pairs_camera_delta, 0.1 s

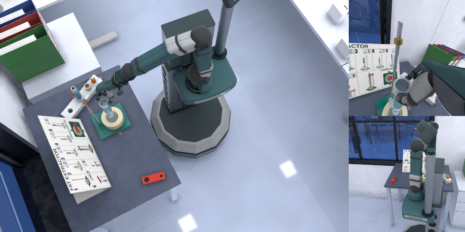R -341 -71 1819, -13 72 68, -95 -28 11, 24, tips 15 19 124, 15 72 126, 7 45 63. Base. Camera 1959, -1 -33 -94

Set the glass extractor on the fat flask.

position x=+1 y=+1 z=+5 rotation rx=-0.1 ry=+0.0 rz=-0.1 grip=-15 thumb thumb_x=+2 thumb_y=+13 thumb_z=-2 index index_x=+2 index_y=-14 index_z=-3 middle middle_x=+0 middle_y=+0 middle_z=+1
